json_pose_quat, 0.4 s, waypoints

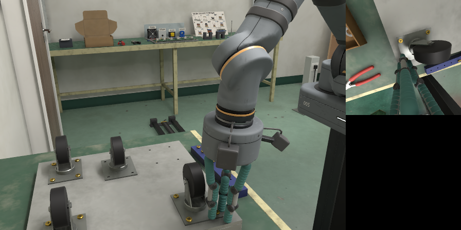R 532 210 825, 4 -8 -100, 47 -88 9, 19. Base. Camera 754 651 1215, -26 -90 -36, -96 29 -2
{"arm": {"position": [0.532, 0.210, 0.825], "rotation": [0.046, 0.969, 0.244, 0.010], "gripper": 0.019}, "base": [0.000, 0.000, 0.000]}

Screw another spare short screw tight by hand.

{"arm": {"position": [0.527, 0.202, 0.825], "rotation": [0.035, 0.757, 0.652, 0.031]}, "base": [0.000, -0.001, 0.000]}
